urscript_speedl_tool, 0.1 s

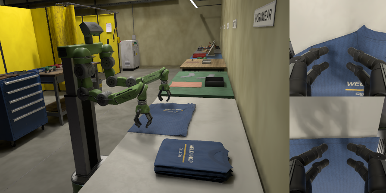R -38 595 1366, 0 100 0, -95 0 30, 38, tips 18 -27 146, 18 27 147, -18 27 146, -18 -27 146. L 154 596 1924, 0 100 0, 94 0 -34, 38, tips 18 27 146, 18 -27 146, -18 -27 147, -18 28 146. Base. Camera 1448, -1 28 96, 100 5 0

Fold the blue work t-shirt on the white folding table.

speedl(in_tool([-0.002, 0.005, 0.051, 0.00, 0.00, 0.00]), a=5) # right
rq_move(178) # right
set_thumb([0.000, 0.000, 0.000]) # right
set_index([0.000, 0.000, 0.000]) # right
set_middle([0.000, 0.000, 0.000]) # right
set_ring([0.000, 0.000, 0.000]) # right
speedl(in_tool([0.003, 0.005, 0.058, 0.01, 0.01, 0.12]), a=5) # left
rq_move(178) # left
set_thumb([0.000, 0.000, 0.000]) # left
set_index([0.000, 0.000, 0.000]) # left
set_middle([0.000, 0.000, 0.000]) # left
set_ring([0.000, 0.000, 0.000]) # left
set_base([0.000, 0.000, 0.00])
